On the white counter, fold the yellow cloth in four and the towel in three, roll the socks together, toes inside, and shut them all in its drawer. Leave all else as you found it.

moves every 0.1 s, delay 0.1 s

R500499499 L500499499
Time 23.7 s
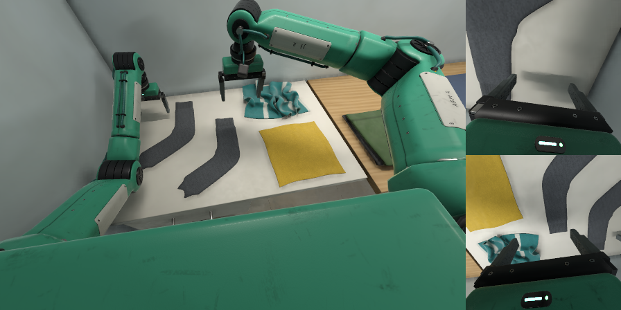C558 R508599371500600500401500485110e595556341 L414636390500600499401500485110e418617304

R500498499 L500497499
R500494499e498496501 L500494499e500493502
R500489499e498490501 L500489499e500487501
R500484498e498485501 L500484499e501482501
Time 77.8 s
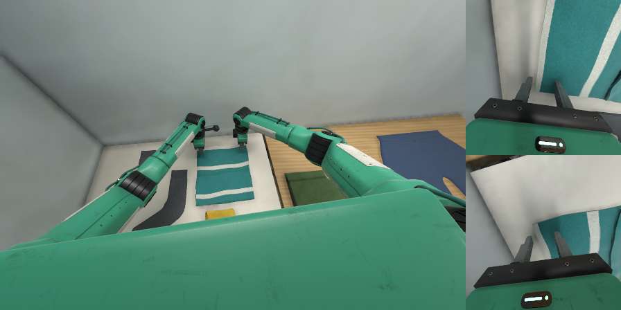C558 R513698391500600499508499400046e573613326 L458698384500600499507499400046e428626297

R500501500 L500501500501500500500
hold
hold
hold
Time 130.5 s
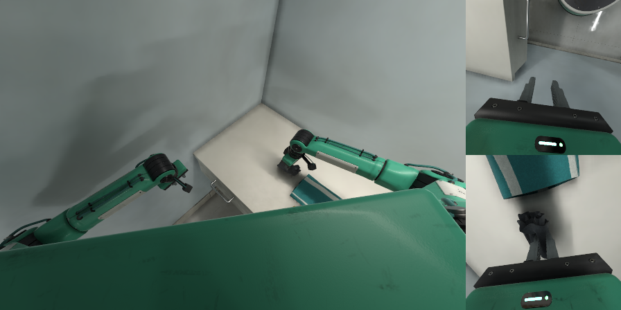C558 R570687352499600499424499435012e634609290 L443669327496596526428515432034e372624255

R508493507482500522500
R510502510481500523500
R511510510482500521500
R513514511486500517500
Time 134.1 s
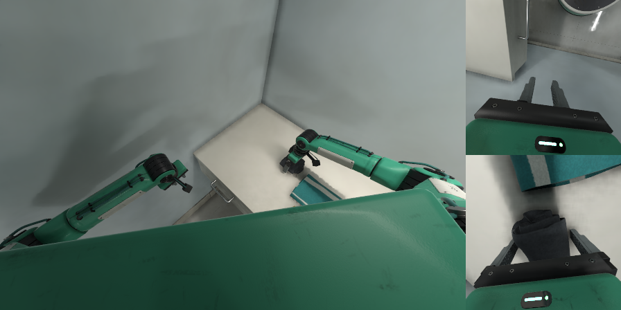C558 R580701361500600500425500434106e631610292 L443669327496596526428515432034e372624255

hold
hold
R499498499500500500478
R499497499
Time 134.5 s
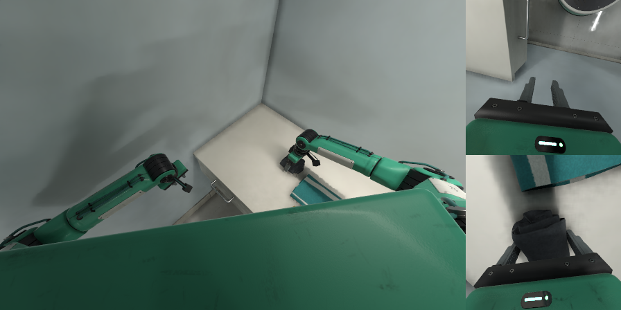C558 R580701361500600500425500434084e631610292 L443669327496597526428515432034e372624255

R500496500501500500490
R500496500501500500490
R500496499500500500490
R500496499500500500490
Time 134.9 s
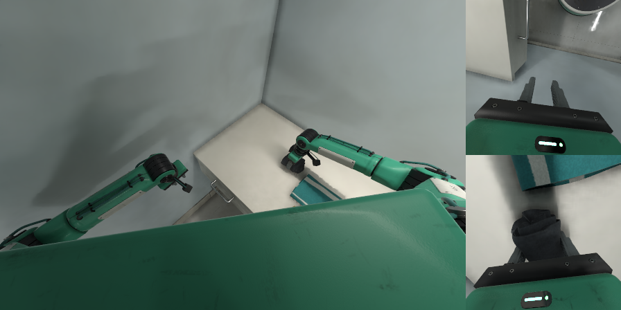C558 R580699361500600500425500434054e632610292 L443669327496597526428515432034e372624255

R500496499500500500490
R500496499500500500490
R499494499500500500490
R499491498500500500490
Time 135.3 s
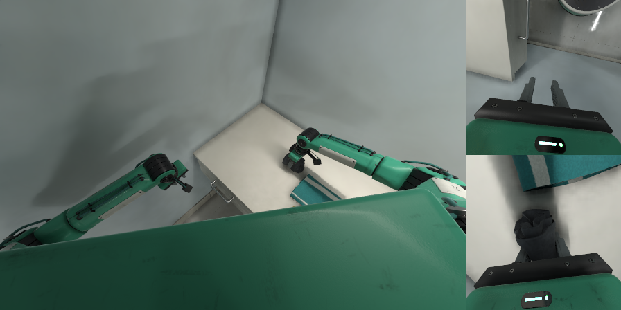C558 R580698361500600500425500434034e632609292 L443669327496597526428515432034e372624255

R498487497500500500490
R494476495
R489465490501500500500
R480465482504501501500
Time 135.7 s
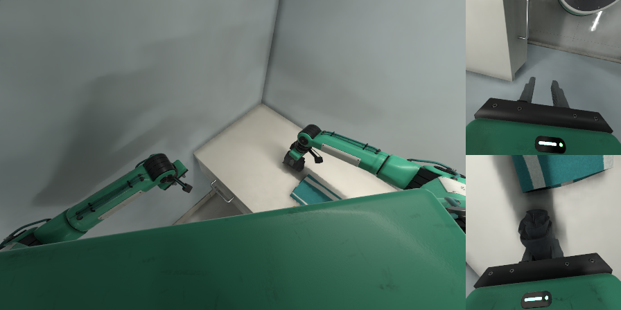C558 R578690360500600500425500434024e634607291 L443669327496597526428515432034e372624255

R470471475507502501500
R465478471509503501500
R466485472509503502500
R474490478507502502500
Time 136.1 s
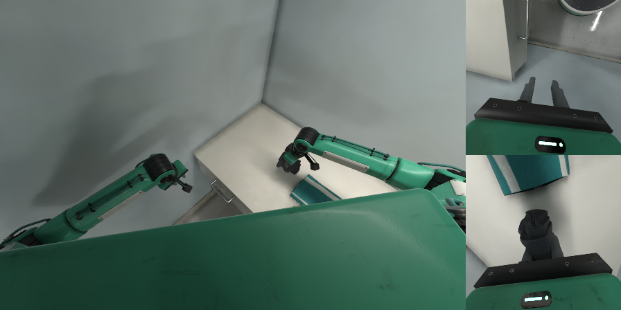C558 R565679349499599512423506437024e638605288 L443669327496597526428515432034e372624255

R484494486504501501500e499502499
R492497493
hold
hold
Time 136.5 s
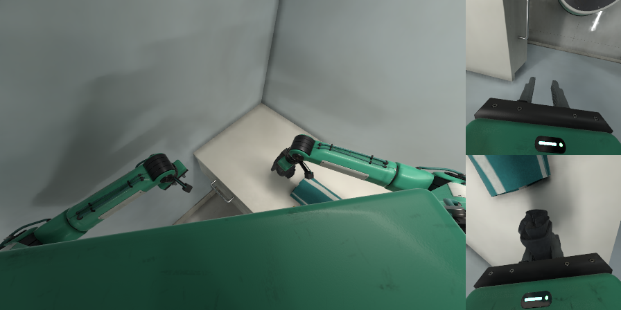C558 R559677344497599517422509438024e638606287 L443669327496597526428515432034e372624255

hold
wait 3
Re496512492
Re491524482
Re488529478
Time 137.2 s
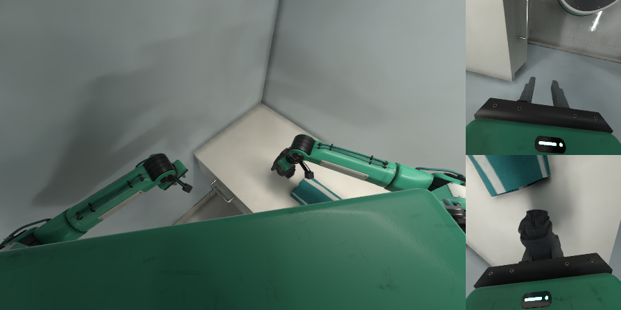C558 R559677344497599517422508438024e638608285 L443669327496597526428515432034e372624255

Re485530478
Re482532477
Re479531476
Re476531476
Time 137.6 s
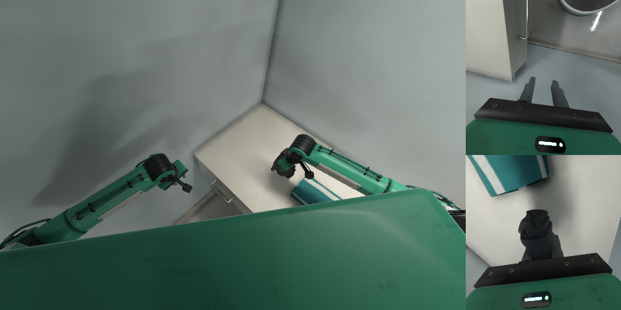C558 R559676344497599516422508438024e632620275 L443669327496597526428515432034e372624255

R499499500501501500500e472531476
Re468531477
R500499499e465530478
R500500499e462529479
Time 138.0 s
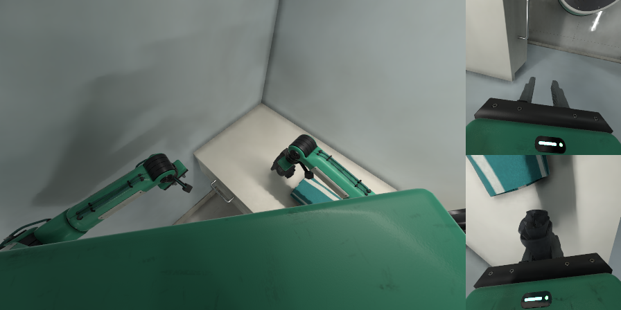C558 R559677345497598517421508439024e620634264 L443670327496597526428515432034e372624255

Re459526481
Re456524482
Re454521484
Re452519486
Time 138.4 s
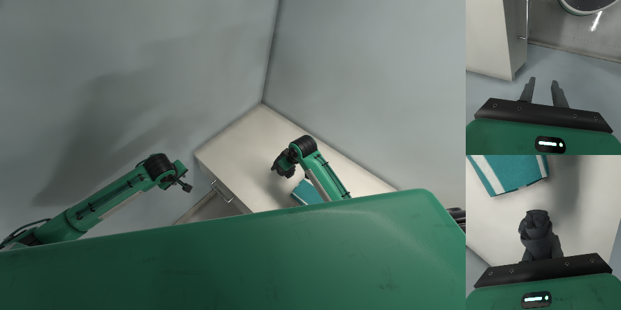C558 R559677345497599517421508439024e603645255 L443669327496597526428515432034e372624255

Re450516489
Re450512491
Re466507495
hold
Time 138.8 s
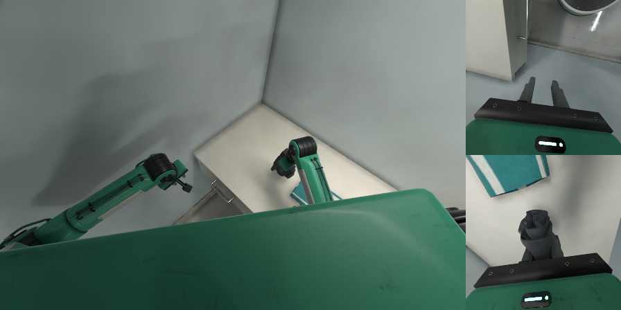C558 R559677344497599517421508439024e582652249 L443669327496597526428515432034e372624255

R501499500
hold
hold
hold
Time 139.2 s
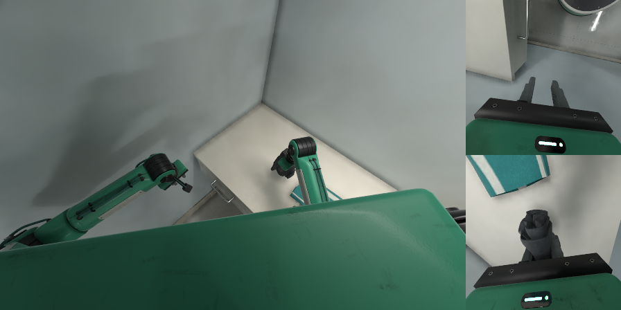C558 R559677345497598517421508439024e579653248 L443669327496597526428515432034e372624255

B499501501
B496509506
B491523514
B486536522
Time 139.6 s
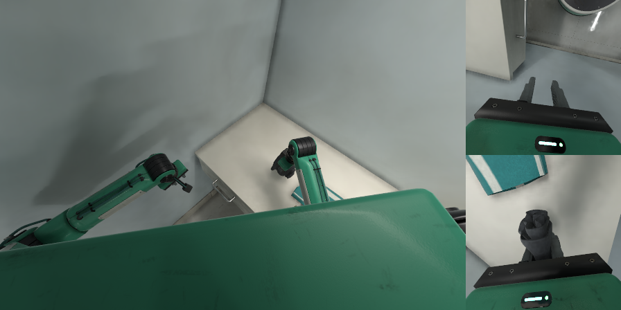C558 R558677344496599517421508439024e578653248 L442669327495597526428515432034e372624255

B483544526
L496499497500500499500 B483545527
B485538524
R504501501500500500500 L504499501 B490525516
